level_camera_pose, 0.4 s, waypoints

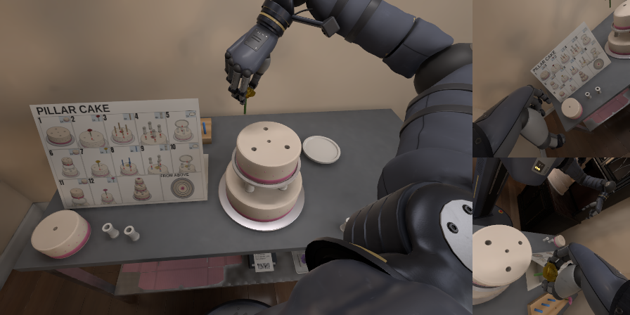R 19 281 440, -17 97 15, -65 1 -76, 17, tips 15 26 124, 24 62 126, 6 54 125, -10 40 63, -21 40 57. L -441 255 99, 1 100 -1, -2 -1 -100, 47, tips 15 -5 124, 15 -89 125, 6 -44 74, -9 -40 66, -21 -39 59. Base. Head -35 49. Camera 585, 0 75 66, 100 0 0
R505570360483597515435501424017t500500500i500500500m500500500r500500500l500500500 L390564275501600499498499400047t500500500i500500500m500500500r500500500l500500500 B500500500 E500500

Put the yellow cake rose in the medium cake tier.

R517572344481598510453500412002t501504499i499497499m500499500 Ll499500501
